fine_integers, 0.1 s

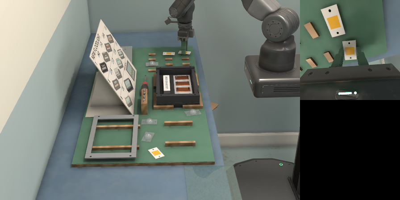R 425 -355 33, 0 0 -100, -27 -96 0, 33. Base. Camera 556 1758 932, 2 -87 -49, -100 -1 -3
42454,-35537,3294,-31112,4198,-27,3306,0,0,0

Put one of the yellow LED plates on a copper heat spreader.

42451,-35559,3705,-31119,4198,-40,2816,4,18,1
